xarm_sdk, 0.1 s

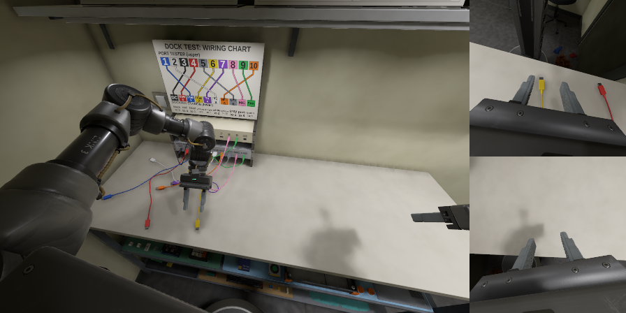R 473 -399 244, 41 14 -90, 34 -94 1, 50. L 395 263 92, -70 -11 -70, -16 99 1, 51. Base. Camera 130 24 655, 70 21 -69, 29 -96 0
right.set_servo_cartesian([473.2, -399.1, 244.5, 179.6, -25.7, 20.1])
right.set_gripper_position(387)
left.set_servo_cartesian([394.9, 262.9, 91.6, 179.5, -45.4, -170.2])
left.set_gripper_position(396)
base.move(0.0, 0.0, 0.0)

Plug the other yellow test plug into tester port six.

right.set_servo_cartesian([473.1, -399.6, 244.1, 179.6, -25.6, 20.1])
left.set_servo_cartesian([386.4, 257.5, 70.3, 179.9, -45.8, -160.5])
